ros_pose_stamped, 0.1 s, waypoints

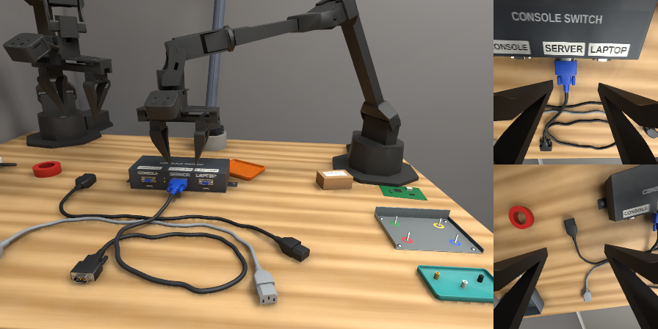R 348 -156 171, -2 -4 -100, 2 100 -4, 66. L 338 56 86, 4 3 -100, -14 99 3, 52. Camera 880 301 310, -91 -19 -37, -21 98 3
right_pose: {position: {x: 0.3477, y: -0.1556, z: 0.1712}, orientation: {x: -0.011, y: -1.000, z: 0.022, w: 0.010}}
right_gripper: {position: 0.0660}
left_pose: {position: {x: 0.3378, y: 0.0563, z: 0.0863}, orientation: {x: -0.071, y: 0.997, z: 0.014, w: 0.021}}
left_gripper: {position: 0.0520}

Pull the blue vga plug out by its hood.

right_pose: {position: {x: 0.3480, y: -0.1551, z: 0.1713}, orientation: {x: -0.011, y: -1.000, z: 0.020, w: 0.007}}
left_pose: {position: {x: 0.3382, y: 0.0505, z: 0.0684}, orientation: {x: -0.073, y: 0.997, z: 0.010, w: 0.023}}
